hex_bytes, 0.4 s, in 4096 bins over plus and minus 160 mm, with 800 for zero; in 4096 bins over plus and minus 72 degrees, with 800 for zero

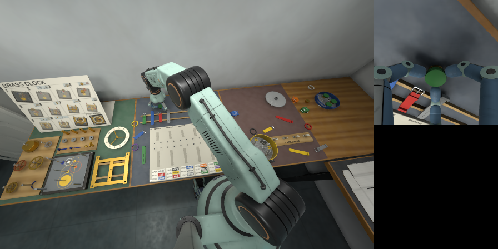R -176 699 494, 2 100 -1, 97 -2 23, 36, tips 0 -26 132, 22 13 132, -22 12 132. Base. Head -6 63. Camera 1510, 0 89 46, 100 0 0

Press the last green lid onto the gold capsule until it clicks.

7FE7FF7E3805809800AF78007CB81F83B8238347BD82F83F800800800800800
